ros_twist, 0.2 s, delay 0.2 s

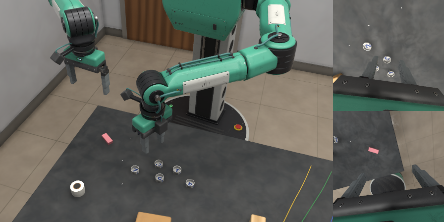R 693 -137 987, 0 0 -100, 0 -100 0, 110. L 735 101 879, 1 0 -100, -94 34 -1, 49. Camera 1351 430 1630, -68 -32 -67, -43 90 1

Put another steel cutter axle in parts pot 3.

right_twist: {linear: {x: 0.000, y: 0.000, z: 0.000}, angular: {x: 0.00, y: 0.00, z: 0.00}}
right_gripper: {position: 0.110}
left_twist: {linear: {x: -0.003, y: -0.016, z: 0.048}, angular: {x: 0.00, y: 0.00, z: 0.00}}
left_gripper: {position: 0.060}
